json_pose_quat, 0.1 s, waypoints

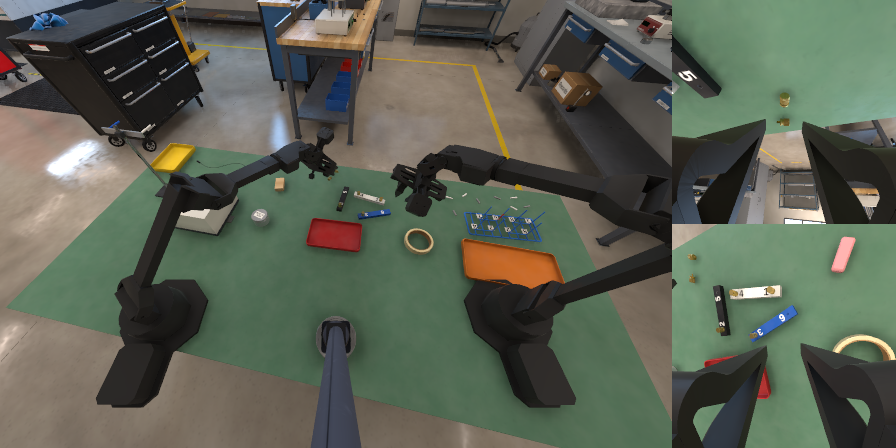R 368 -201 997, 26 22 -94, -29 -91 -29, 30. L 582 37 913, 47 -32 -82, 56 83 0, 33. Head 0 55. Camera -88 0 1508, 57 0 -82, 0 -100 0
{"right": {"position": [0.368, -0.201, 0.997], "rotation": [0.133, -0.972, 0.163, -0.109], "gripper": 0.030}, "left": {"position": [0.582, 0.037, 0.913], "rotation": [0.285, 0.281, 0.912, -0.088], "gripper": 0.033}, "head": [0.000, 0.960]}

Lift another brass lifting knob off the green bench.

{"right": {"position": [0.368, -0.201, 0.996], "rotation": [0.134, -0.971, 0.163, -0.109]}, "left": {"position": [0.587, 0.037, 0.910], "rotation": [0.287, 0.283, 0.911, -0.087]}, "head": [-0.005, 0.958]}
